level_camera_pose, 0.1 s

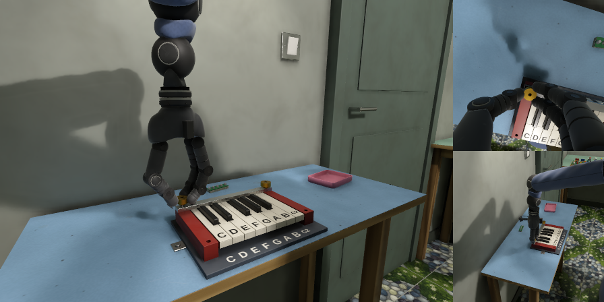R -96 179 446, -1 100 1, 76 0 65, 13, tips 0 -19 176, 15 16 177, -15 17 177. Base. Camera 1047, 0 20 98, 100 1 0
R476545361499600501576500565013t500500500i500500500m500500500 B500500500

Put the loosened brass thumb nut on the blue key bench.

R477545361500600501543499590000t500510496i500495499m500494498
